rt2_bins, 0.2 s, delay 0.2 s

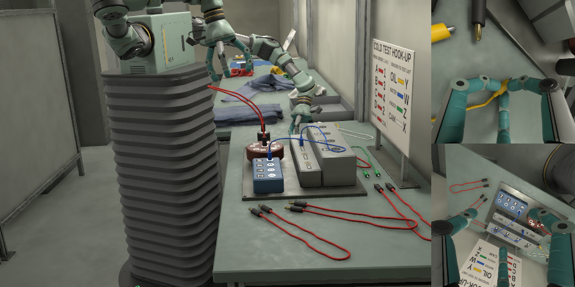R 476 -291 367, 26 -4 -97, -32 94 -13, 100, tips 0 -58 147, 50 29 147, -50 29 146. L 504 225 6, 3 -58 -81, 3 -81 59, 13, tips 0 16 132, 13 -6 132, -13 -5 132. Base. Camera 1077 -1469 561, -47 83 -29, 88 47 -8

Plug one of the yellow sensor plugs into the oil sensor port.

0 128 128 128 128 128 128 75 128 128 128 128 128 128 128 128 128 128 128 136 128 128 128 255 128 128 128 126 128 127 129 129 127 128 128 128
